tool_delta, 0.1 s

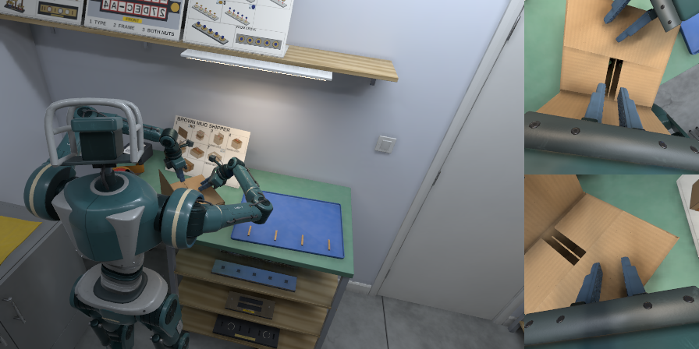R -182 985 1218, -72 69 9, 12 0 99, 30. L -265 891 1150, 15 98 10, 57 0 -82, 20. Base. Camera 1104, 6 59 81, 100 -10 0

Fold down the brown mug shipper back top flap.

R493500505500498500500 L470470476499509500500 B500500500
